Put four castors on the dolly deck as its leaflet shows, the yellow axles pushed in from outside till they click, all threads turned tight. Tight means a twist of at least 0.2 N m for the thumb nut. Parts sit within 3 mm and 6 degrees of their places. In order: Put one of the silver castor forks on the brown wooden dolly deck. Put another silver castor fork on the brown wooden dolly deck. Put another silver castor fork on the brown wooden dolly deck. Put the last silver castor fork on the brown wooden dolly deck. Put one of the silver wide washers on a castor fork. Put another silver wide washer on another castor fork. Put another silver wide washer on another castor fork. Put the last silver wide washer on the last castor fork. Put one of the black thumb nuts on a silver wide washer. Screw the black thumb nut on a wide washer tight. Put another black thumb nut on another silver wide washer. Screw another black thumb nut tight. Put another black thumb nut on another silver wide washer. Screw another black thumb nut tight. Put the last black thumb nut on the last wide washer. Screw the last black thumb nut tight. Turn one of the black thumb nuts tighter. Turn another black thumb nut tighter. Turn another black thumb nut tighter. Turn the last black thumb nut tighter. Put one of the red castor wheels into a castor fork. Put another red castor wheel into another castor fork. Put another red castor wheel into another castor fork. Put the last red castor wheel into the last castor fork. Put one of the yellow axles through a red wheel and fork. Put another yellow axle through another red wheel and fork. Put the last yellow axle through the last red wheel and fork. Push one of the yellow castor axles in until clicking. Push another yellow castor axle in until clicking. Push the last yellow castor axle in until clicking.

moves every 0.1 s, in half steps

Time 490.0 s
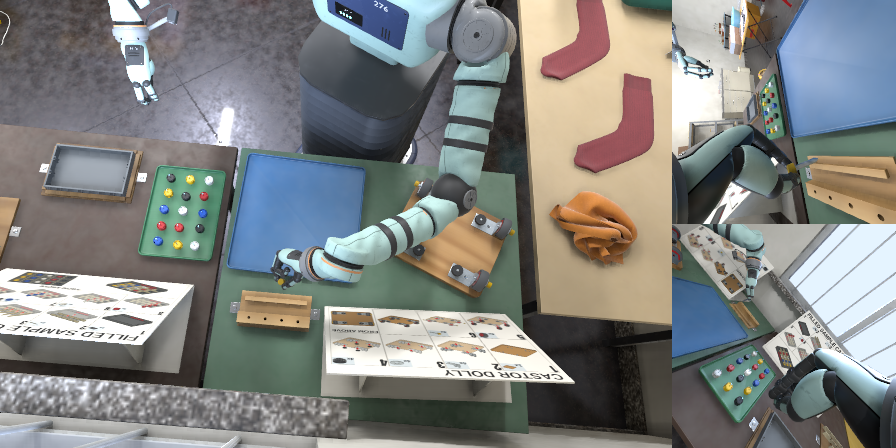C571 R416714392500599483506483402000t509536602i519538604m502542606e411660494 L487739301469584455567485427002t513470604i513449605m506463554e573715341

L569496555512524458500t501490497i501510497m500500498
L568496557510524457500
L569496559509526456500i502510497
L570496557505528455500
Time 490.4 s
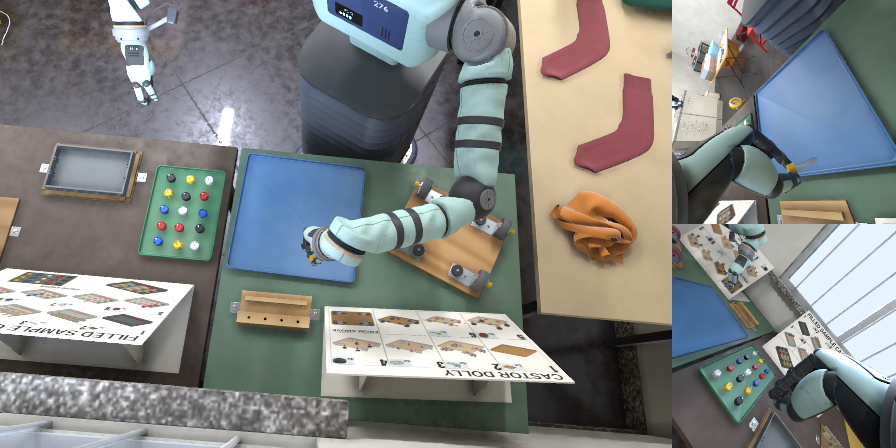C571 R416714392500599483506483402000t509536602i519538604m502542606e411660494 L503739314490592462544470415002t513470604i513449605m506463553e580708337

L568496557503528454500
L567498559500530455500
L568500561496532455500
L568502561494532455500e504464489
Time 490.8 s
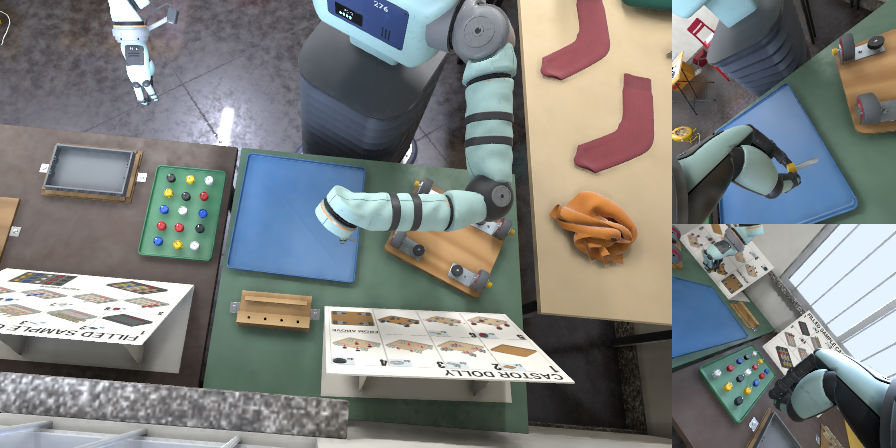C571 R416714392500599483506483402000t509536602i519538604m502542606e411660494 L519739327512590458512457410002t513470604i514449605m506463553e584698333

L567506560492532456500
L564520557489534457500
L558538551486534458500
L549550539487532463500
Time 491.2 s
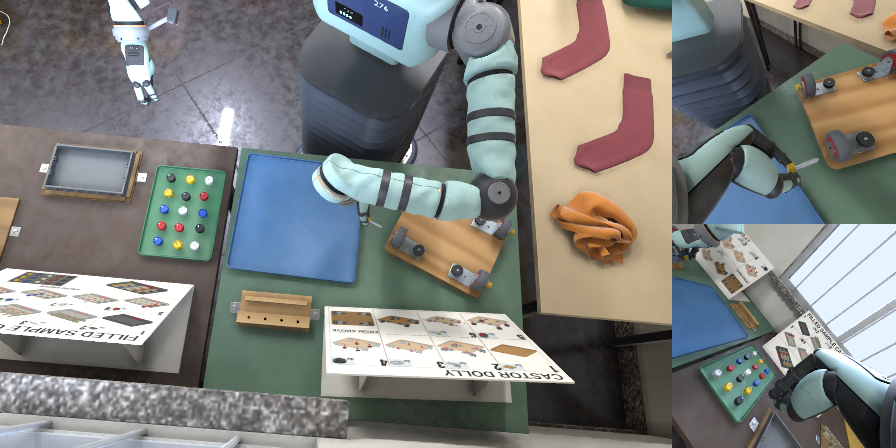C571 R416714392500599483506483402000t509536602i519538604m502542606e411660494 L532745337526578444475450417002t513470604i514449605m506463553e583693332

L538552524489528468500
L531546510492520477500
L524536499495510490500e499512504
L519524497500504496500t501492498i501509497
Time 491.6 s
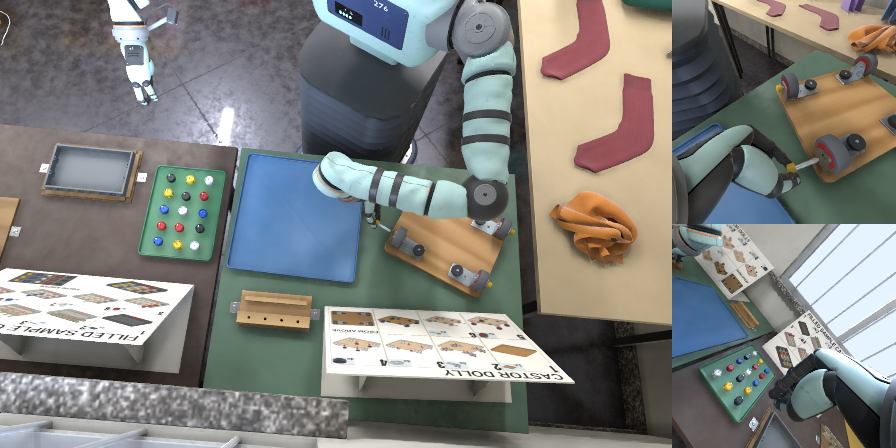C571 R416714392500599483506483402000t509536602i519538604m502542606e411660494 L538755338530571436458450425002t513470604i514449605m506463553e581696332

Lt500495499i500506498
Lt500496499i500505498m500500501
Lm500500502
hold
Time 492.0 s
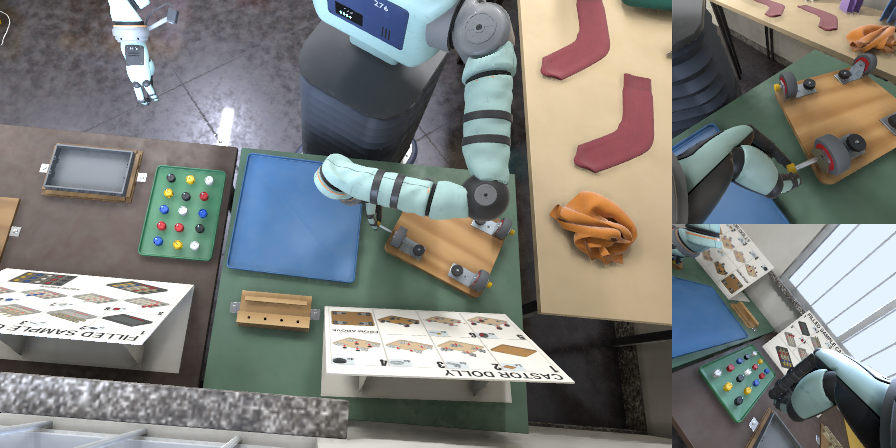C571 R416714392500599483506483402000t509536602i519538604m502542606e411660494 L539755338530571436457450424003t513471605i513449605m506463554e581697333

L500498500498498499500m500500502
L501498498498494499500
L503498497498494499500
L509498495
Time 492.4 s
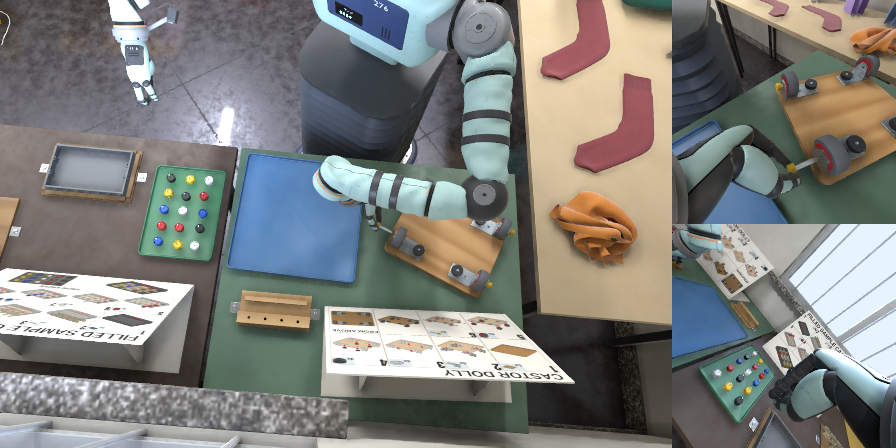C571 R416714392500599483506483402000t509536602i519538604m502542606e411660494 L539755338532570436459450424003t513471604i513449605m506463555e580696332

L510498495
L512498496
L512498496
L510496495
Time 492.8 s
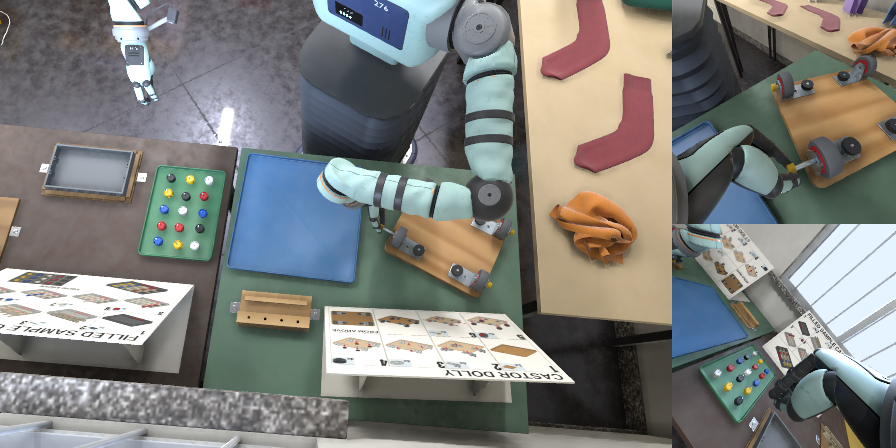C571 R416714392500599483506483402000t509536602i519538604m502542606e411660494 L541755336532570436459450424003t513471604i513449605m506463555e583696332

L511496494
L512498496
L512498496
L510498495
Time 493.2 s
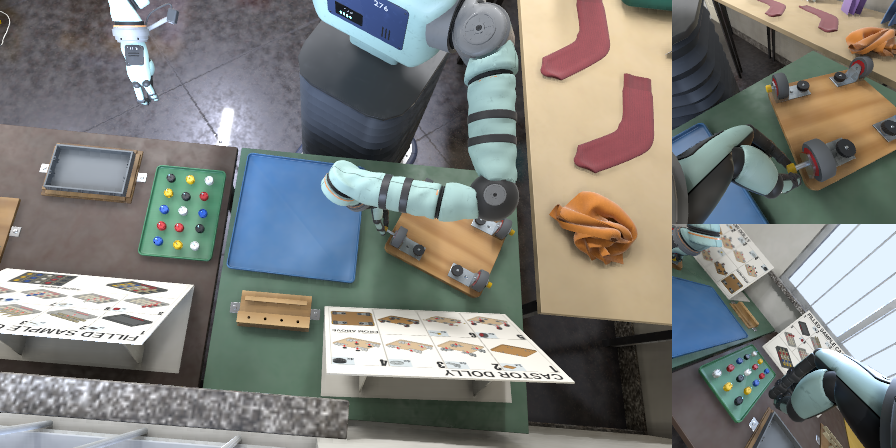C571 R416714392500599483506483402000t509536602i519538604m502542606e411660494 L543755335532570436459450424003t513471604i513449605m506463555e585696332

L510498495
L512498496
L512498496
L512496496
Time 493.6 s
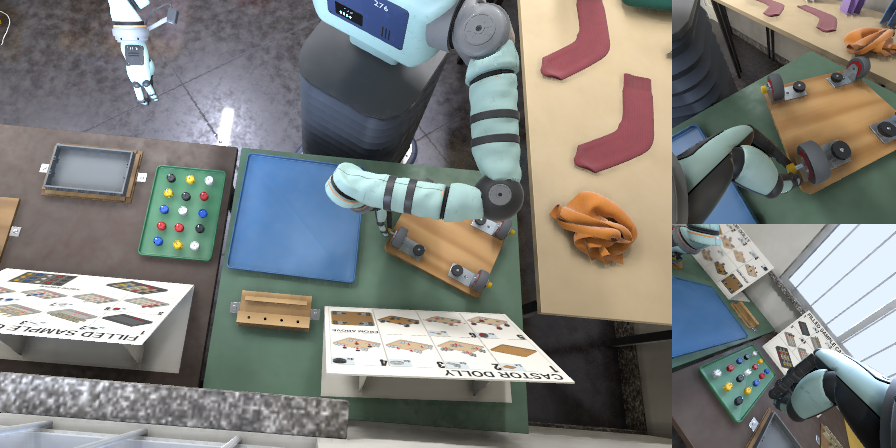C571 R416714392500599483506483402000t509536602i519538604m502542606e411660494 L545755334532570436459450424003t513471604i513449605m506463555e587696333

L510496495
L508498497
hold
hold
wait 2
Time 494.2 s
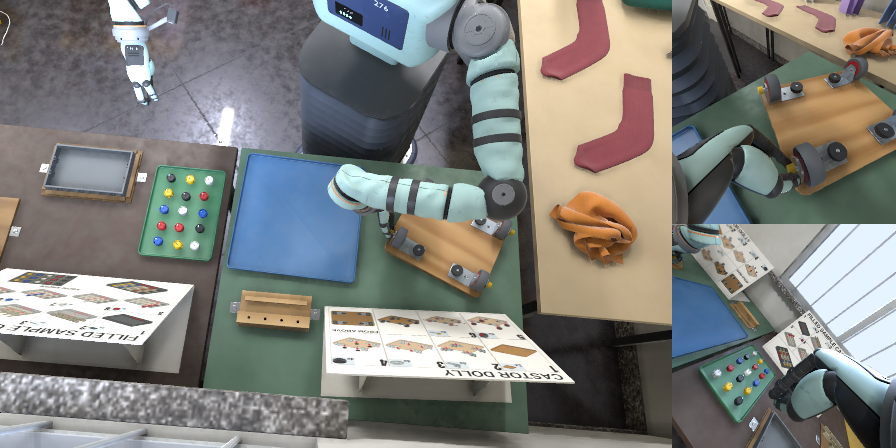C571 R416714392500599483506483402000t509536602i519538604m502542606e411660494 L546755333532570436459450424003t513471604i513449605m506463555e589695333

hold
hold
hold
hold
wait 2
